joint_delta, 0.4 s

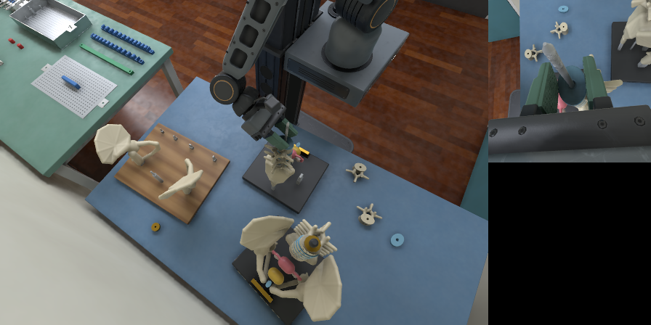R joints 106 33 110 56 77 35, 105 -404 326, 86 6 -50, 8 -100 1, 31. Torso joints 582. Base. Camera 248 -677 868, -31 27 -91, 77 63 -7

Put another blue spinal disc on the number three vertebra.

R500499500498498502542 B500500500
